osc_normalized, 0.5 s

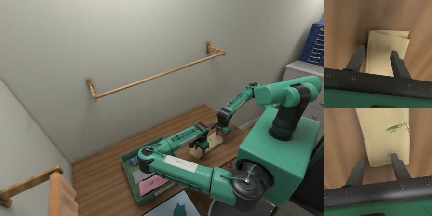R 373 -182 824, 4 0 -100, 98 -22 4, 53. L 415 14 825, 4 -1 -100, 97 -23 4, 53. Base. Camera 29 605 1730, 61 -52 -60, -71 -69 -13

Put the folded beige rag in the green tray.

[0.002, 0.001, -0.122, -0.013, 0.008, 0.000, 0.04, -0.002, 0.004, -0.110, -0.001, -0.010, 0.000, 0.04, 0.000, 0.000, 0.000]
